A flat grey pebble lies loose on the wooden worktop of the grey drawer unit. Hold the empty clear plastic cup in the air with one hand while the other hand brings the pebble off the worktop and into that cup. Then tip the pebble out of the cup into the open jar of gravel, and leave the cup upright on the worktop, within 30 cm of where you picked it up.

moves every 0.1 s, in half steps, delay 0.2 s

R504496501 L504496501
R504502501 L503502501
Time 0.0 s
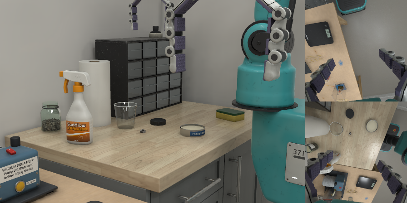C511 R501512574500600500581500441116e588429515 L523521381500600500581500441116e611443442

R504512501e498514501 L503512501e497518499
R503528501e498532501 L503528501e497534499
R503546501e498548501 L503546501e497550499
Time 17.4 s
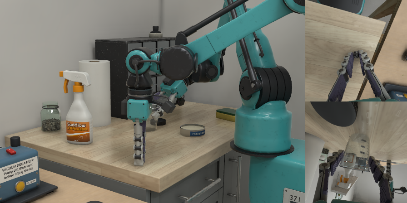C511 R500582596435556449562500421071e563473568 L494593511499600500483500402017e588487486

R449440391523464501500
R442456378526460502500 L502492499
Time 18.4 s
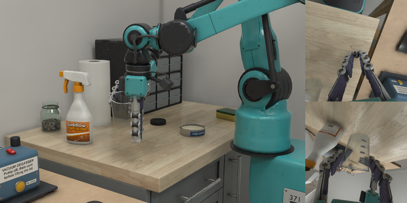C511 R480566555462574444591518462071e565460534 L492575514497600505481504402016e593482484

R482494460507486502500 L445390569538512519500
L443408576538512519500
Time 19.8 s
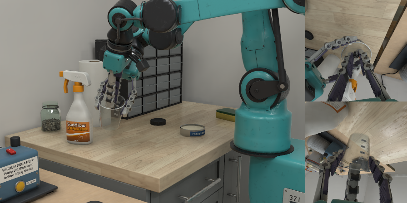C511 R474565542470579446595522479071e566460530 L474559538484591539467532411016e588487486

hold
hold
hold
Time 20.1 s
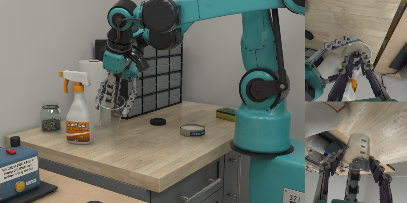C511 R474565542470579446595522479071e566460530 L474559538484591539467532411016e588487486

L504492499
L508472491
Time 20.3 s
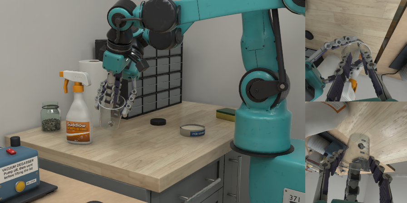C511 R473565542470579446595522479071e566460530 L474559538484591539467532411027e587487486

L511448477
L516424454
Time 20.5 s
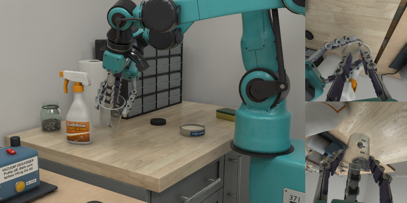C511 R473565542470579446595522479071e566460530 L474558538484591539467532411027e587487486

R506496504 L520410434
R520492527499506498500 L522412415
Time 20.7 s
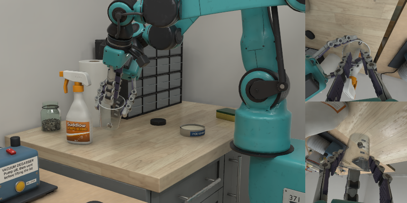C511 R473565542470579446595521479071e566460530 L475554536484591539467532411027e588486485

R534488556499512496500 L523422399
R548482592498520494500 L521438387
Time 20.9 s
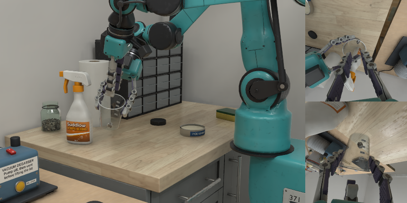C511 R474565542470579446595521479071e566460530 L476547530484591539467532411027e591483483

R551478614499524492500 L522448383
R528476628508524491500 L519458386
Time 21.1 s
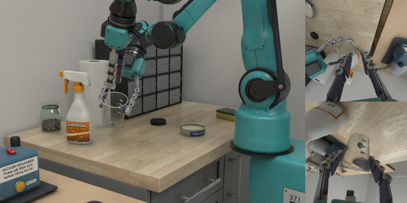C511 R476565547469579447595520475071e566460530 L478541522484591539468532411027e593480480

R493474629516520492500 L516466398
R448474616526514496500 L513474418
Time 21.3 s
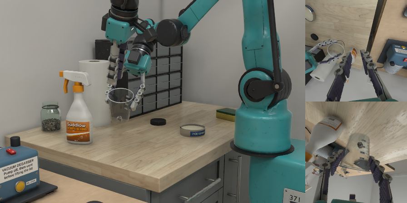C511 R480563556467579449593518468071e568460530 L479537512484591539467532411027e596478476

R410476596534508499500 L509482440
R384478575540504501500 L507488464
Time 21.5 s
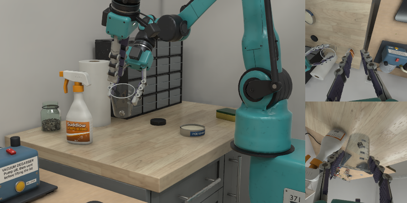C511 R479561567466582454592518464071e567460532 L480535504484591539467532411027e598476473

R368480559542500501500
R363482552544498498500
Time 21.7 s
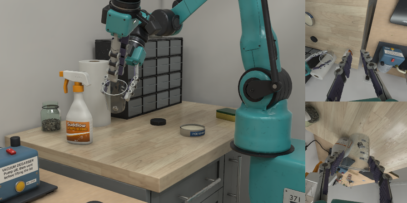C511 R472560574466586462591520464071e565460534 L481533499484591539467532411027e598476471

R361482551545498496500
R364484554545500489500
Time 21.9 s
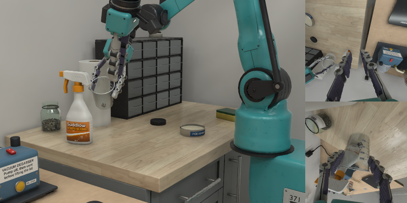C511 R461558579467590472591524467071e561461536 L481533498484591539467532411027e599475470

R370486558546502485500
R384488562544504479500
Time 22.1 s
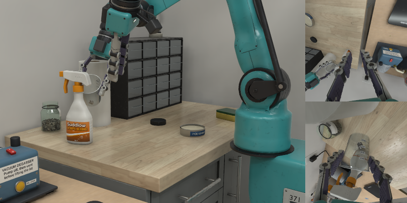C511 R450558583469594483592525470071e555463538 L481533498484591539467532411027e599475470

R399490563542506475500
R415492560539508472500
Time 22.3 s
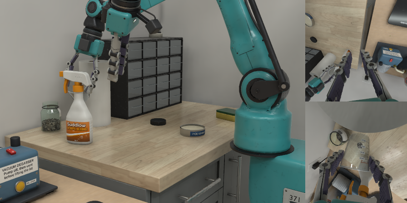C511 R440557588474596495593524473071e547466540 L481533498484591539468532411027e599475470

R428492556535510471500
R445494544528510476500
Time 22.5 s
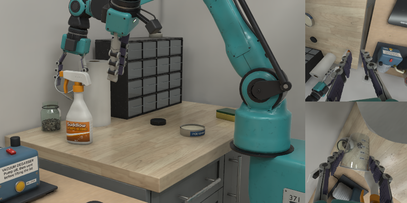C511 R431556594481598506594520474071e539470542 L481533498484591539468532411027e599475470

R460494532521506482500
R477494520514504491500
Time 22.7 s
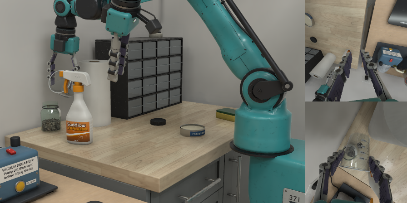C511 R426556598490598515595514473071e531476544 L481533498484591539468532411027e599475470

hold
hold
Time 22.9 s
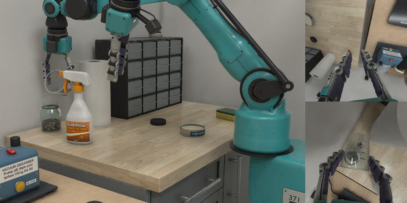C511 R422556601495598521595511472071e525481545 L481533498484591539468532411027e599475470

hold
hold
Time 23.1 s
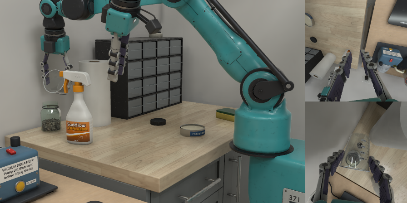C511 R421556601496597522595511471071e523483545 L481533498484591539468532411027e599475470

hold
hold
L504496501
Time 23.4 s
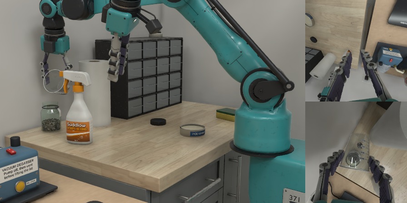C511 R421556601496597523595511471071e523483545 L481533498484591539468532411027e599475470

L505496503
hold
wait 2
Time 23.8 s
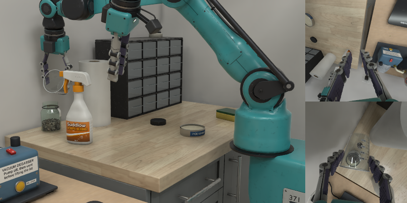C511 R421556601496597523595511471071e523483545 L481533498484591539468532411027e599475470

hold
R504498499509504497500
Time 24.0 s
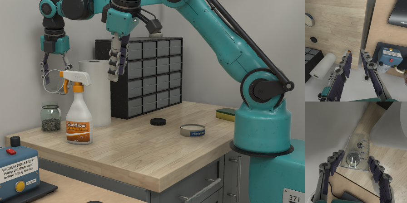C511 R421556602496597523595511471071e523483545 L481533498484591539468532411027e599475470

R504500501519506494500
R502502499528510490500
R503504501536514488500
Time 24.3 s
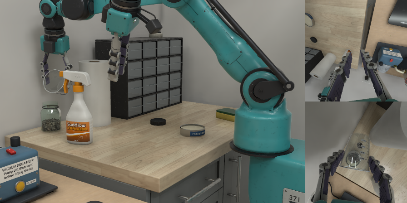C511 R421556602496597524595511471071e522483545 L481533498484591539468532411027e599475470

R502502499540516487500
R503502501544516485500
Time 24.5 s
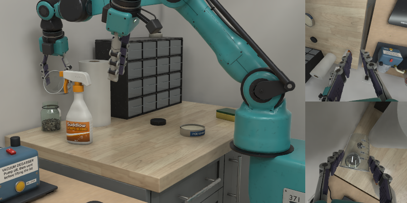C511 R421556602499595530595510469071e522483544 L481533498484591539468532411027e599475470

R502502499544516485500 L504496501
R500500500543516483500
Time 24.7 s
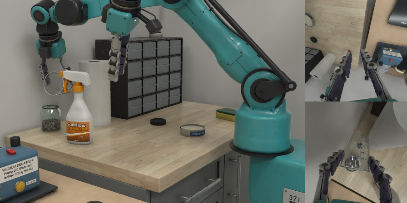C511 R421557602504591540594510466071e520484542 L481533498484591539468532411027e599475470

R498500501542516482500
R496498499542516482500
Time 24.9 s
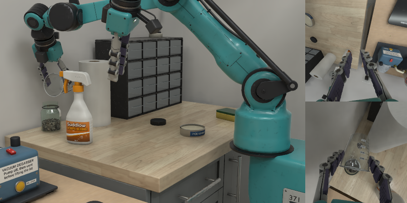C511 R421558602510586551592511464071e517486540 L481533498484591539468532411027e599475470

R494496496540516480500
R496496493540518480500
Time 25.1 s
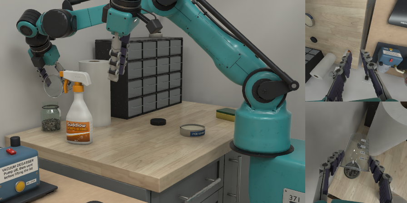C511 R421558602516579560591511461071e513489538 L481533498484591539468532411027e599475470

R496494489538516481500
R496494487534514482500
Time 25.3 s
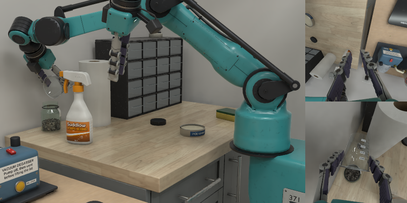C511 R420558602523570567590511458071e509494536 L481533498484591539468532411027e599475470

R496494487528512484500
R498494488525510485500
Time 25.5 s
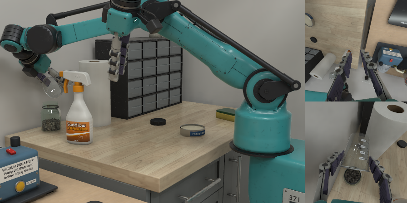C511 R420558601530561573589510455071e505500535 L481533498484591539468532411027e599475470

R499496492520508489500
R502496493514506491500
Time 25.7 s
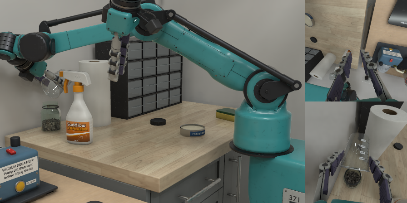C511 R419558600536553577587510453071e501506534 L481533498484591539468532411027e599475470

hold
hold
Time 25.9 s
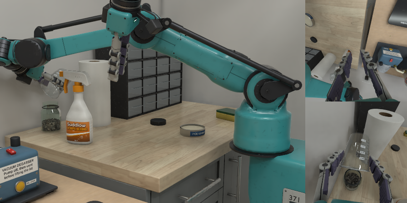C511 R419558599539547579587510451071e499510533 L481533498484591539468532411027e599475470

hold
hold
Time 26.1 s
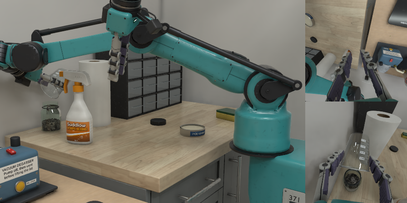C511 R419558598541544580586510450071e498513533 L481533498484591539468532411027e599475470

hold
hold
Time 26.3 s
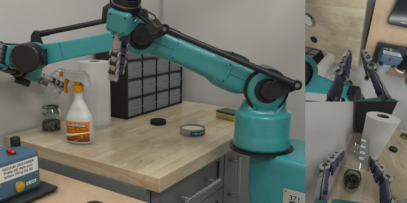C511 R419558598542543580586510450071e497513533 L481533498484591539468532411027e599475470

hold
hold
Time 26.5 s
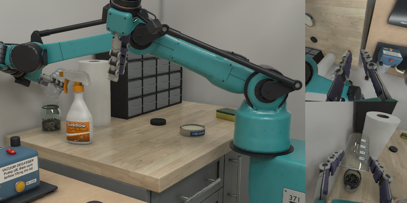C511 R419558598542543580586510450071e497513533 L481533498484591539468532411027e599475470

hold
hold
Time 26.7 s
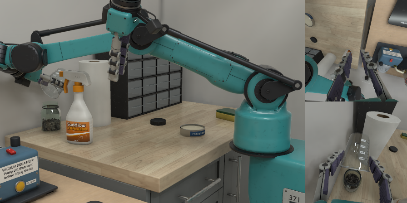C511 R419558598542544580586510450071e497513533 L481533498484591539468532411027e599475470

hold
hold
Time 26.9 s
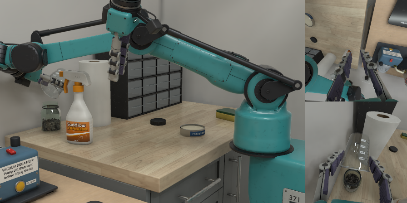C511 R419558598542544580586510450071e497513533 L481533498484591539468532411027e599475470

hold
R505492503491496505500
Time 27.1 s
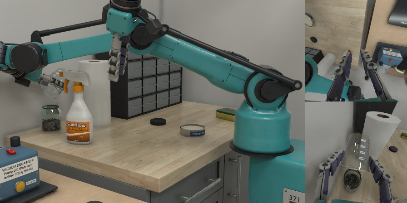C511 R419558598542544580586510450071e497513533 L481533498484591539468532411027e599475470

R509488501482492510500
R515482501472490518500
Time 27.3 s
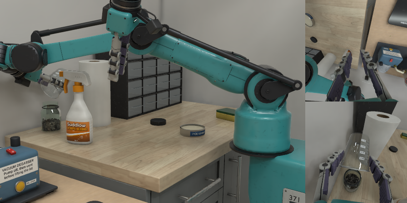C511 R419558598542544580586510450071e497513533 L481533498484591539468532411027e599475470

R518476498463488523500
R523468492460490526500
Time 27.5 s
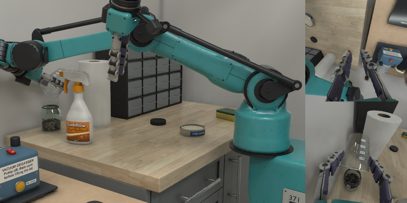C511 R419557598540547579587509451071e499510533 L481533498484591539468532411027e599475470

R525462485458490527500
R529458480459494529500
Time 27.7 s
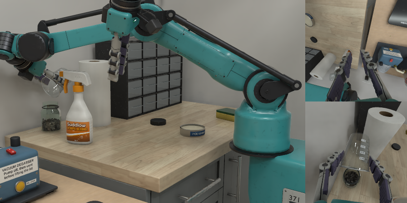C511 R420556598534556575588510453071e503502534 L481533498484591539467532411027e599475470

R532454475457496529500
R534448470457498529500
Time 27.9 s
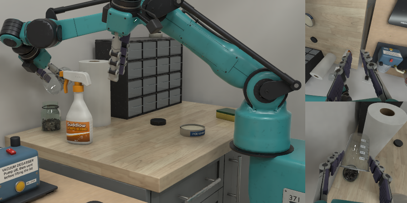C511 R421553598528567569588511454071e509494534 L481533498484591539467532411027e599475470

R535444467457500529500
R537442465457502529500
